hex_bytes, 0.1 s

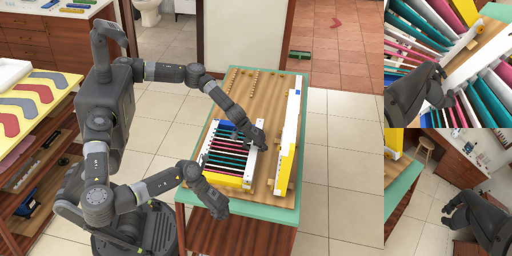R 64 1031 787, 1 100 0, 90 -1 -44, 9, tips 15 29 125, 24 51 126, 7 55 125, -10 43 56, -21 41 51. L 250 1088 1182, -2 98 18, -96 -7 29, 19, tips 17 -23 107, 17 -69 108, 7 -45 63, -10 -43 55, -22 -42 51. Base. Camera 1171, -2 63 78, 100 3 0

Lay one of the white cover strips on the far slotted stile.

800800800800800800E868008008008008008008008008008008008008008008008018038077F47E87FAF5C800800800800800800800800800800800800800800800800800800
